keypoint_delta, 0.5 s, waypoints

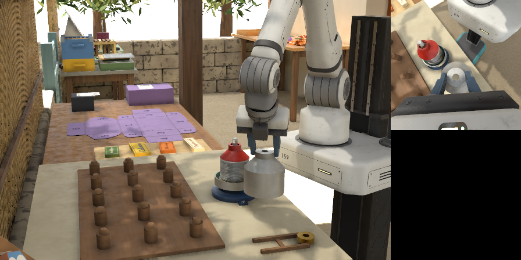R 162 355 1084, 14 87 47, 96 0 -28, 44. Camera 511, 0 27 96, 100 1 0

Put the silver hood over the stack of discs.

R456396590510499497489499503
